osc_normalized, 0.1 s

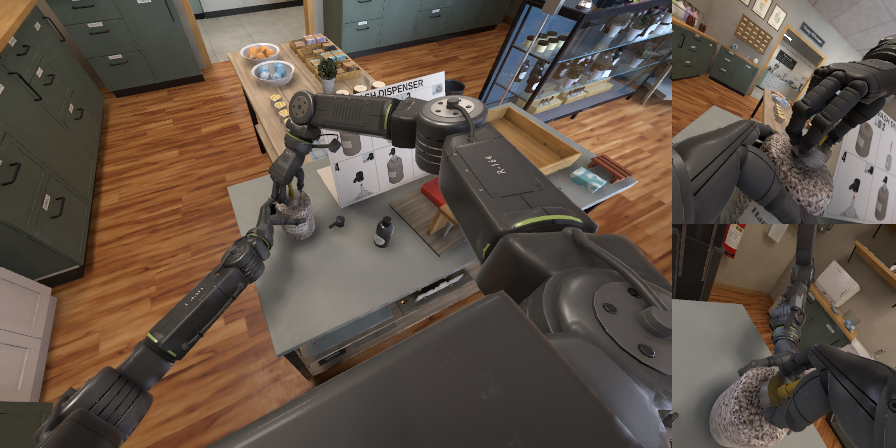R 559 -115 1004, 0 0 -100, -41 91 0, 35, tips 12 15 104, 20 62 105, 5 63 105, -9 36 47, -18 35 43. L 561 -109 957, 20 -94 -26, -98 -21 0, 81, tips 13 14 101, 17 -89 103, 3 -89 104, -11 -88 103, -24 -87 87. Base. Head -25 54. Camera 121 -32 1482, 53 -25 -81, -42 -91 0

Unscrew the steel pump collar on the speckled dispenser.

[0.000, 0.000, 0.000, 0.000, 0.000, 0.000, 0.51, -0.002, -0.015, 0.006, 0.005, 0.005, 0.006, 0.001, 0.012, 0.007, 0.000, 0.000, 0.000, 0.000, 0.000, 0.000, 0.000, 0.000, 0.000, 0.000, 0.000, 0.000, -0.88, 0.000, 0.000, 0.000, 0.000, 0.000, 0.000, 0.000, 0.000, 0.000, 0.000, 0.000, 0.000, 0.000, 0.000, 0.000, 0.000, 0.000, 0.000, 0.000, 0.000]
